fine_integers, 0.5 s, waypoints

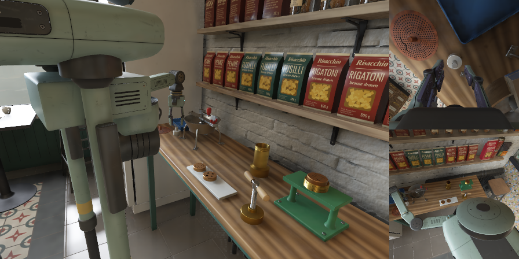R 679 419 79, 0 0 -100, 71 -71 0, 46. Base. Camera -16 -515 451, 63 70 -34, 75 -66 2
67900,41921,7853,-28998,-11979,24,4580,0,0,0

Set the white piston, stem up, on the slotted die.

68055,41979,4910,-29036,-11993,75,4580,-15,2,0
